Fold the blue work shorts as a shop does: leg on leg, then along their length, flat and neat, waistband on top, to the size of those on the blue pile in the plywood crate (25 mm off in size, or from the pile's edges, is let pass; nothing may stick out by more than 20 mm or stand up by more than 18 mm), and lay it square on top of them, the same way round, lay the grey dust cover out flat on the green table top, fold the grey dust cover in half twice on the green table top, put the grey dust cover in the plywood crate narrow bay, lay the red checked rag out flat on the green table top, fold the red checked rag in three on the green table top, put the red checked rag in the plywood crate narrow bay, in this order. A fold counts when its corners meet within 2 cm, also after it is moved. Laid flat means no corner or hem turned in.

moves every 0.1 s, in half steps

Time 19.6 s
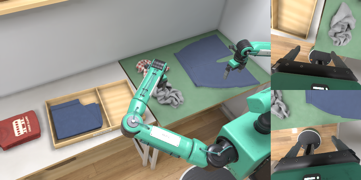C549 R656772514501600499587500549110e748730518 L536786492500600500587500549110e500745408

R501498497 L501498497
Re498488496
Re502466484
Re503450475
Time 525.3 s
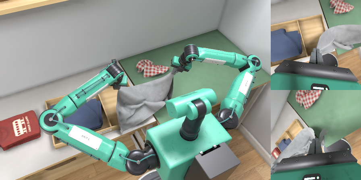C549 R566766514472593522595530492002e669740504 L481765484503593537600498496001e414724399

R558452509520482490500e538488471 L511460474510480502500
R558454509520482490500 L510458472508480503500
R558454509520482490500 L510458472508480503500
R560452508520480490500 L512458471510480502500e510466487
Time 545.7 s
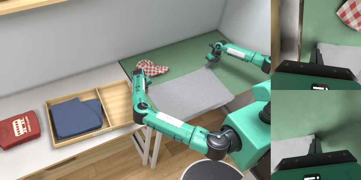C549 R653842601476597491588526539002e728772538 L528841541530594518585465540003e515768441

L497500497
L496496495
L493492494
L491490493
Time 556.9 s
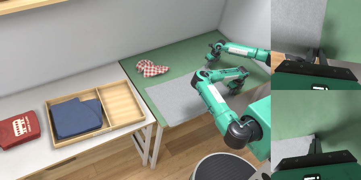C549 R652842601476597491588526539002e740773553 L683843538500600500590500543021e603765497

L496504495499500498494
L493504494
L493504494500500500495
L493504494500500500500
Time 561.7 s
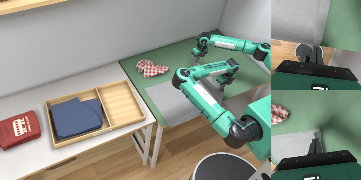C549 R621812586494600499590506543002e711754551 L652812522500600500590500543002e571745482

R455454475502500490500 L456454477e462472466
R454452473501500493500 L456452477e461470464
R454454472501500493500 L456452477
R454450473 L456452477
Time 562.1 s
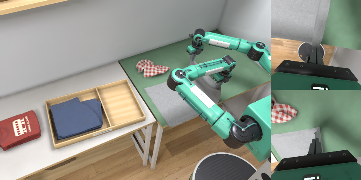C549 R611802581499600500590500543002e699749546 L642802518500600500590500543002e563739475

R454456473504500498500 L453456476
R454454478505500502500 L453456476
R453454476508498503500 L453454476
R454452473 L453454476
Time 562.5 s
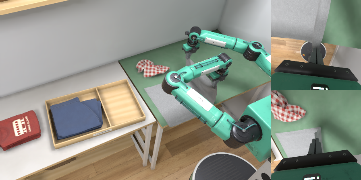C549 R600793577498600504590500544002e689744540 L632793513500600500590500543002e554736466

R454452473505500502500 L453454476
R460458476505500502500 L459460478e472482458
R466464480505500502500 L464464480
R477472486503500503500 L474472485
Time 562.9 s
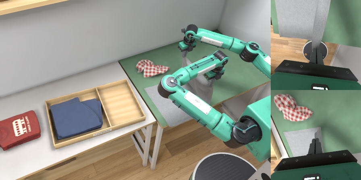C549 R592785572497600507590500543002e680740533 L623785509500600500590500543002e548732457

R485480489503500503500 L483480490
R493490494 L493490494
R501496497
L502498499
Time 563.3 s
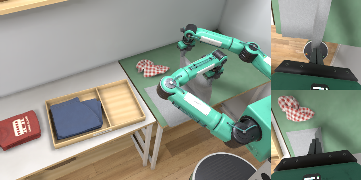C549 R590783571496600508590500543002e678739531 L621783508500600500590500543002e547731454

hold
hold
hold
R506498498 L504498498
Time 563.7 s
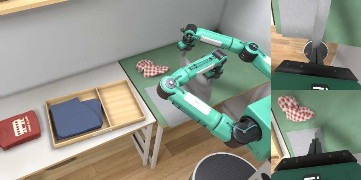C549 R590783571496600508590500543002e678739531 L621783508500600500590500543002e547731454

R508498499 L506498500
hold
hold
hold
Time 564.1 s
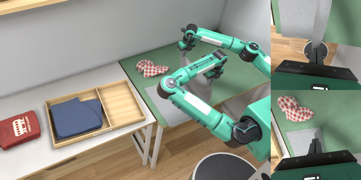C549 R590783572496600508590500543002e679739532 L622783508500600500590500543002e547731454

hold
R504498498
R506498500
R509498501 L506498500 B500501500
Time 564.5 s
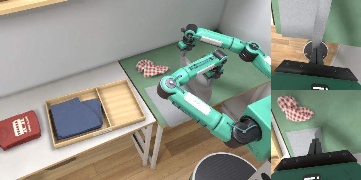C549 R591783572496600508590500543002e679739532 L622783508500600500590500543002e547731454

R512498502 L509498501 B501502501
R513498501 L512498502 B501503502
R516498502 L514500503 B501505503
R519498505500502500500 L517500504500502500500 B501506503
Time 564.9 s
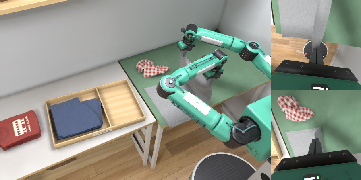C549 R590783572496600508590500544002e679739534 L622783508500600500590500544002e546731455

R524496505 L520498502 B501507503
R526498506 L521498504 B502507503
R529498507500502500500 L525498507500502500500 B502508504
R529498507 L527498508 B502509504
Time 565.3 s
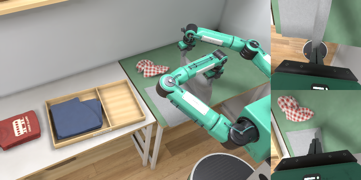C549 R591783572496600508590500543002e680738537 L622783508500600500590500543002e546731456

R532498510499502498500 L529498507 B502510505
R537496511 L531498507503502501500 B503511505
R539498510500502500500 L532500509 B503512506
R541498511 L534500510500502500500 B503513506
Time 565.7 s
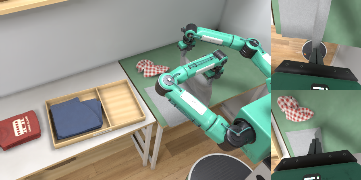C549 R591783572496600508590500543002e681738540 L622783508500600500590500544002e544730458

R542498513500502500500 L536498509 B503513506
R544498512500502500500 L539498510500504500500 B503514507
R547498513500504500500 L541498511e529492529 B503515507
R549498514 L541498511500504500500 B503515507
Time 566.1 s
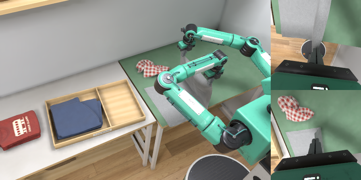C549 R590783571496600508590500543002e682738543 L622783508500600500590500544002e543729460

R549498514499502498500 L541498511 B504515507
R552500515499502498500 L544500512500502500500 B504516508
R550498516500504500500 L544498512500504500500 B504517508
R552498515 L544498512 B503517508
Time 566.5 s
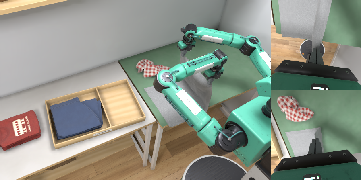C549 R590783572496600508590500543002e682738545 L622783508500600500590500543002e542728461

R554496515500502500500 L546498511502504499500 B504517508
R554498516500504500500 L547498513 B504517509
R553498517 L547498513500504500500 B504518509
R553500517499504498500e545498509 L547500513 B504518509
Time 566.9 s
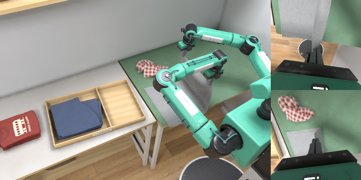C549 R590783571496600508590500544002e683738547 L622783508500600500590500543002e541728462

R552496515 L545498509500504500500 B504517508
R553496517500502500500 L544498512 B504517508
R554498516500502500500 L547498513500504500500 B504518508
R552498515500504500500 L546498511e538496523 B504518508
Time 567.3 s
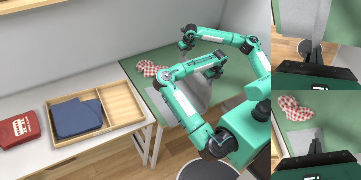C549 R590783571496600508590500544002e682738547 L622783508500600500590500544002e541728463

R550498516 L543498510502504499500 B504517508
R549496514500504500500 L541498511 B504516508
R552498515 L544498512 B504516508
R547498515500502500500 L541498511500502500500 B503516508
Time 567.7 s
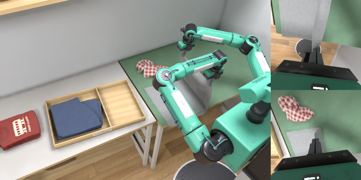C549 R590783572496600508590500544002e682738547 L621783508500600500590500544002e541727462

R545498514502502499500 L539498510500504500500 B503516507
R543496510 L538498508 B503515507
R541496511499502498500 L536498509500502500500 B503514507
R540498514499504498500 L534500510500504500500 B503513507
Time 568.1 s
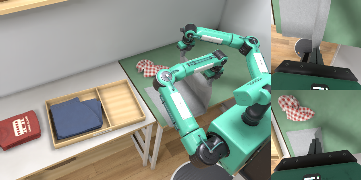C549 R590783571497600508590500544002e681739545 L621783508500600500590500544002e541727462

R538498513 L532500509 B503513506
R536498509 L531498507 B503512506
R534496508500502500500 L528498506502502499500 B503511505
R531496507 L526498505e525498509 B503510505
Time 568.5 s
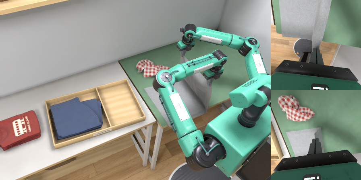C549 R590783571497600508590500544002e681740544 L621783508500600500590500544002e541728461

R529498507500502500500 L526498505500502500500e525498509 B502510505
R526498506 L522498506e523500508 B502509504
R522496506 L519496503500502500500 B502508504
R519498505500502500500 L516498502 B502507503
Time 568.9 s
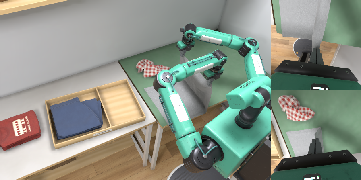C549 R589783571496600508590500544002e680740543 L621783508500600500590500544002e542727460

R517498504 L514498503 B501506503
R513498501 L512498502 B501505502
R511496500 L511498500 B501504502
R508498499 L506498500
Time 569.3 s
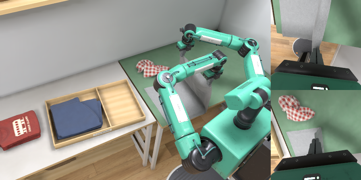C549 R589783571496600508590500544002e680741543 L621783508500600500590500544002e542727459

R504498500 B500501501
L501498497
L501498497500502500500
hold
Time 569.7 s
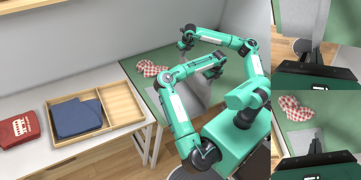C549 R589783571496600507590500544002e680741542 L621783508500600500590500544002e542727459

hold
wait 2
R493504494502500499500 L493506494502500499500
R487514490503500497500 L485514489501500497500
R477526486504500494500 L474526485502500495500
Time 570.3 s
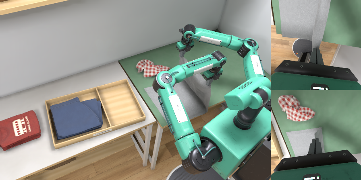C549 R588785571497600508590499544002e678741543 L619785507501600500590499544002e540728459

R469534483504500494500 L468532481503500492500
R464538480504502494500 L466536480503500492500
R466538480504502494500 L466536480503500492500
R466536481506502493500 L466538480503500492500
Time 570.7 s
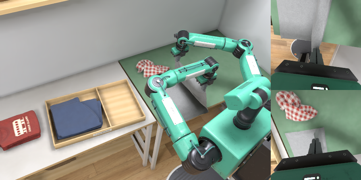C549 R581792567502599511590494543002e671743543 L613792504506600503590493544002e529734456

R466536480506500493500 L464538480503500492500
R466536480505500491500 L464536480503500492500
R466536480505500491500 L466536480503500492500e453524476
R466536481506502493500 L466536480504500494500
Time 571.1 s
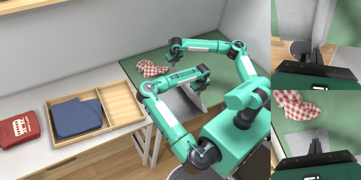C549 R574801564508599514590487542002e662746543 L605801500512599505589487543002e519739451

R466536481504502494500 L464536480504500494500
R466534480504500494500 L464536480503500492500
R464536480503500492500 L464536480503500492500
R464536480503500492500 L464534480503500492500
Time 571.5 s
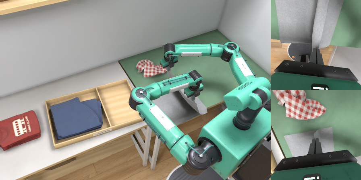C549 R566809560512598517589481541002e652749542 L598809496517598508588482543002e509745445

R463536479501502493500 L464536480504500494500
R463536479501502493500 L464536480504500494500
R464534480501500493500 L464536480503500492500
R464536480503500492500 L464536480503500492500
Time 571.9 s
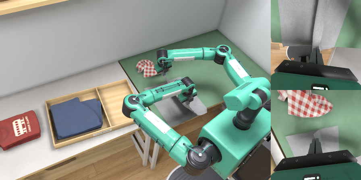C549 R559817556518597518588476540002e641752539 L590816493521597510587476542002e501752438

R462534481504500494500 L463536479504500494500e462526461
R463534479502500495500 L464536480504500494500
R466534480501500493500 L464534480504500494500
R464538480501500493500 L464538480502500495500
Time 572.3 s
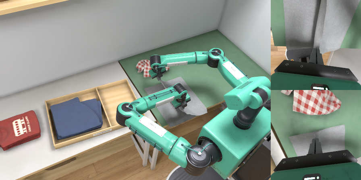C549 R551824553523595519587471540002e630756535 L582825489526596513586471542002e493757430

R462536481501500493500 L463534483502500495500
R463536479 L464536480502500495500
R466534480500500496500 L465536482502500495500
R469532483 L467534483
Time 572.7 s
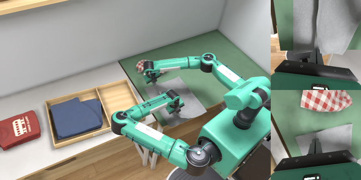C549 R543832549527594519586468540002e619761529 L574832485529595514585467541002e487763421

R472526485501500497500 L472528485501500497500
R480520489501500497500 L480520489
R487514490 L485514491502500499500
R494506496
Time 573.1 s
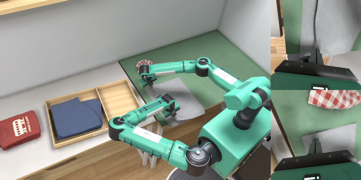C549 R538837546529594519585466539002e613764525 L569837483531594515585466541002e485766416

hold
hold
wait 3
R501496497
L499498498
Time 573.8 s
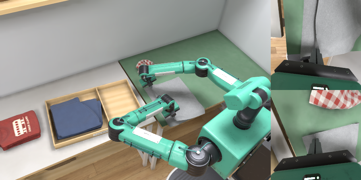C549 R538838546528594519585466539002e612764524 L569838483531594515585466541002e484766415

R499498498
hold
hold
hold
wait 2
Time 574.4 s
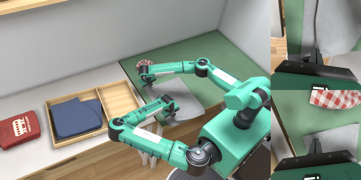C549 R537838546528594519585466539002e612764524 L569837483531594515585466541002e484766415

R498500496 L497502499
R496502495499500498500 L494504500e497498497
R490504491 L486504502
R485506489497500497500 L479506502
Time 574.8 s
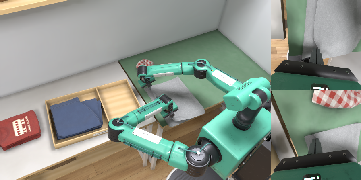C549 R535839545529594519585465539002e610766523 L566838483531594515585466541002e484766414

R485506489 L477506503
R484510487497500499500 L477508503
R485508491497500499500 L479506502
R487506490497500499500 L484506502
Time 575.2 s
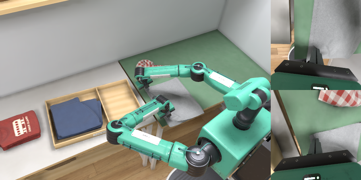C549 R532841543531594516585465540002e605768518 L562840483531594515585466541002e482767411

R491504493497500499500 L487504501
R495502493 L494502500
R499500498 L498500501
hold
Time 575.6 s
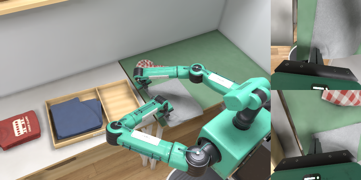C549 R530842543531594515585465541002e603769516 L560841484531594515585466541002e482767410

L502498499
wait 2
L500498500500500500512
L499498498
L497496497
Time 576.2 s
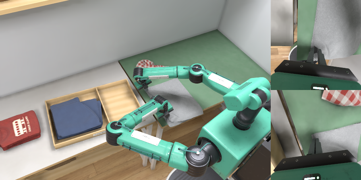C549 R530842543531594515585465541002e602769516 L560841484531594515585466541014e482767410

L494494496
L491494493
L490492491
L491486493499500503500
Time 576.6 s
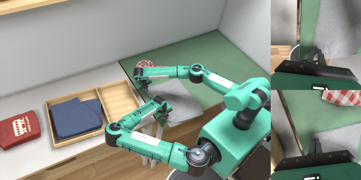C549 R530842543531594515585465541002e602769516 L558840482531594515585466541014e481767408

L493480494497500508500
L497472493494500516500
L503466492489500522500
L507464495488500524500e522450549
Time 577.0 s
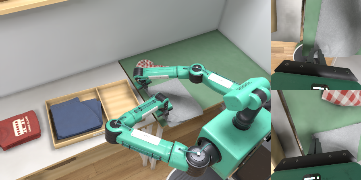C549 R530842543531594515585465541002e602769516 L556835481522597511587476542014e482761411

L510470498489500522500
L513478499492500518500
L510486498495500513500
L506492500496500506500
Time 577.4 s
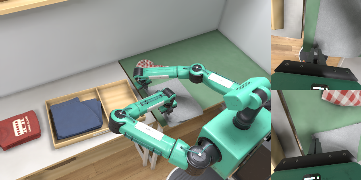C549 R530842543531594515585465541002e602769515 L558830481509599505590489543014e486753419

hold
L502498499
hold
L502500499501500502497
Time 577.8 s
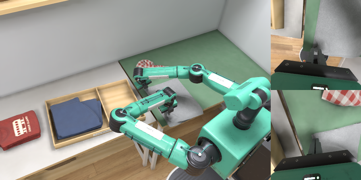C549 R530842543531594515585465541002e602769516 L558830481508600504590491543014e486753420

L503506501499500503500
L506512504498500505496
L506524508497500508500
L506532510496500510495
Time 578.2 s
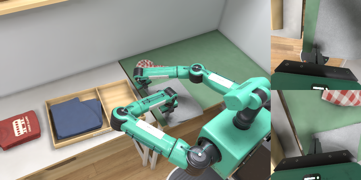C549 R530842543531594515585465541002e602769516 L559832482505600502590495543003e488754423

L505536507495500509500
L503538501
L502534499499500503500
L501530497
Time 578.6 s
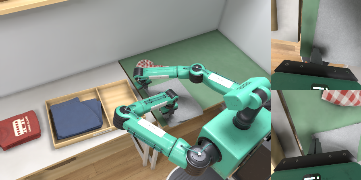C549 R530842543531594515585465541002e602769516 L559840483501600500590500544000e491758427

L502522499e504508505
L502516499
hold
hold
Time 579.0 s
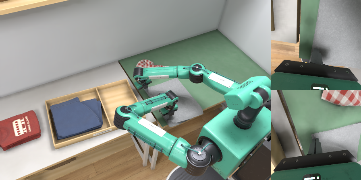C549 R530841542531594515585465541002e602768515 L559843483500600500590500544000e492758428

hold
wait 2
L502506499
L501504497
L503502497
